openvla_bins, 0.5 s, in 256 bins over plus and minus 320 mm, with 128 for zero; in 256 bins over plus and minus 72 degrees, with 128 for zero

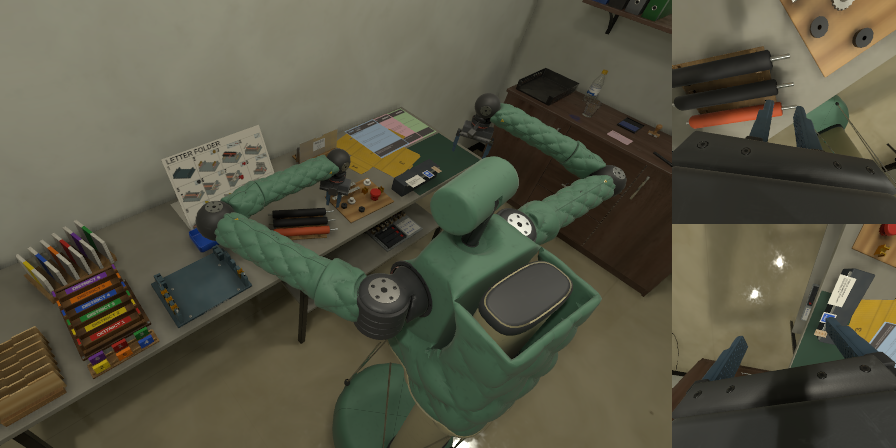R 530 -285 1641, -9 69 72, -92 -33 20, 110. L -12 -84 1632, -10 69 72, 97 24 -10, 29. Base. Camera 2052, 9 -68 -72

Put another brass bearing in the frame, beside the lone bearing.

128 128 128 128 128 128 255 163 106 154 126 146 148 68 128 128 128
